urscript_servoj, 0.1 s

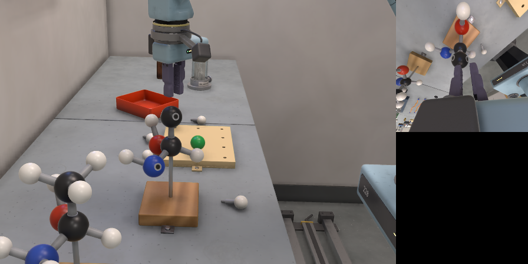R joints -33 38 -46 85 4 82 1, 606 40 243, 0 -1 -100, -67 -74 1, 14. Torso joints 481. Base. Camera 554 819 475, 0 -93 -37, -100 -1 3
servoj([-0.5695, 0.6585, -0.8101, 1.4850, 0.0681, 1.4323, 0.0143])
rq_move(206)
set_torso([0.481])
set_base([0.000, 0.000, 0.0000])

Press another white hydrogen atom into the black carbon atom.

servoj([-0.5167, 0.6417, -0.7727, 1.4925, 0.0691, 1.3689, -0.1046])
rq_move(128)
set_base([0.000, 0.000, -0.0002])
